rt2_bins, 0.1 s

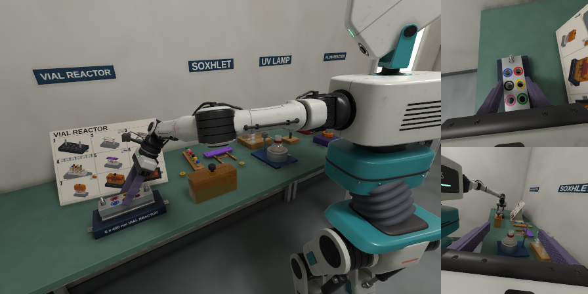R 449 -101 1085, -8 99 -7, 100 8 2, 128. L 180 840 906, -18 56 -81, 95 31 1, 58. Base. Camera -448 614 1331, 90 -17 -41, -20 -98 -5

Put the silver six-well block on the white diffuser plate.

0 128 128 128 128 128 128 0 128 128 124 128 128 128 160 128 128 128
